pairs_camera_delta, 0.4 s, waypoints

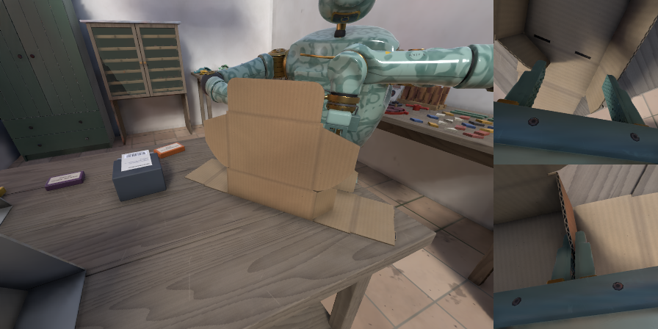R -25 25 642, -28 96 -11, -89 -21 41, 2. L 202 -15 552, -9 92 38, 37 -32 87, 71. Base. Camera 365, -1 -88 -48

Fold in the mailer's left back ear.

R: position x=-1 y=+7 z=+5 rotation rx=+1.4 ry=+0.3 rz=-0.3 grip=-2 | L: position x=+18 y=+11 z=-41 rotation rx=+5.5 ry=-28.8 rz=+7.5 grip=-71 | base forward=+0 left=+0 turn_left=+0.0
